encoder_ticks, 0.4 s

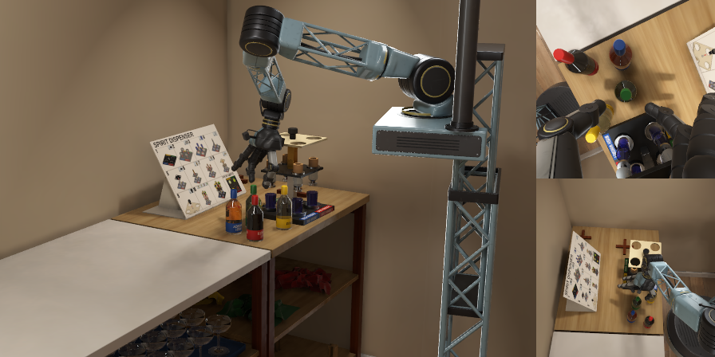R joints -28 72 -62 120 -83 -68 130, 615 -141 168, 16 18 -97, 76 -65 0, 65, tips 0 -45 176, 30 122 159, 0 43 178, -30 125 157. Torso joints 707. Base. Camera -182 2367 827, 28 -93 -24, -96 -29 1
1725,2866,1339,3411,1106,1278,3528,65,0,-45,176,30,122,159,0,43,178,-30,125,157,707,0,0,2048

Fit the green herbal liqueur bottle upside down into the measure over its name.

1737,2895,1372,3395,1147,1286,3515,66,0,-46,176,30,125,157,0,43,178,-30,124,157,708,0,0,2048
